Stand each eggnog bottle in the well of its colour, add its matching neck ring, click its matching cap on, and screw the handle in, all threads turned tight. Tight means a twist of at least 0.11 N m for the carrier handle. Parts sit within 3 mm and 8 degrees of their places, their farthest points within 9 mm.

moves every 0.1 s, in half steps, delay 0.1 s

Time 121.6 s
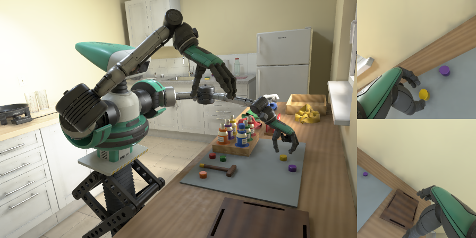C516 R521534417499600500588501453096t515488623i521606624m504606625r487607622l472604602e438533395 L605616492500600499405500532037t515479625i523428626m507427626r490459566l479461560e532563570

hold
L500514500e501498497
L500528500
L499536498
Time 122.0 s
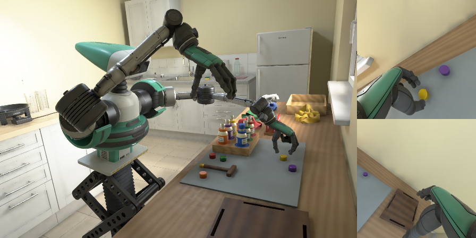C516 R521534417499600500588501453096t515488623i521606624m504606625r487607622l472604602e438533395 L605620492500600500405500532037t515479625i523428626m507427626r490459566l479461560e532563569

L498534501
L498520501
L500508500
L500500500
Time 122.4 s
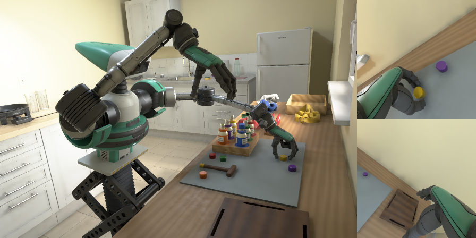C516 R521534418499600500588501453096t515488623i521606624m504606625r487607622l472604602e438533395 L605624492499600499405500532037t515479625i523428626m507427626r490459566l479461560e532565569

hold
hold
Lt500494500i500506500m500506500
hold
Lt500494500i500507500m500506500
